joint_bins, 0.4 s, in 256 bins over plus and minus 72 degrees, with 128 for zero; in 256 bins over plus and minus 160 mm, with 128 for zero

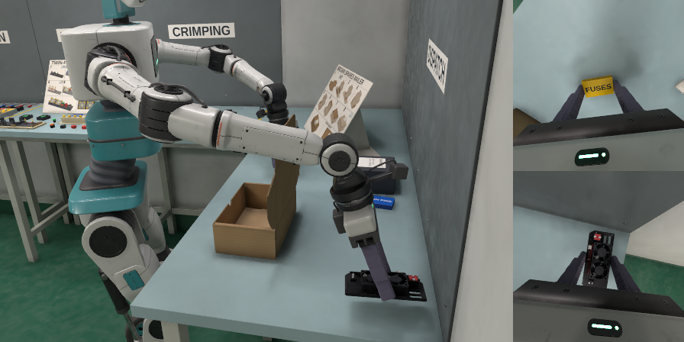R joints 74 68 -87 52 -89 57 4, 535 -657 65, 32 -12 -94, -35 -94 0, 61. L joints 79 13 -101 76 -100 65 15, 514 -1 16, 10 -13 -99, 78 62 0, 70. Torso joints 388. Base. Camera 213 -1269 564, 14 91 -38, 98 -18 -5

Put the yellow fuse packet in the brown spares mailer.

128 167 131 177 131 130 117 110 128 128 128 128 128 128 128 129 128 128 128 128
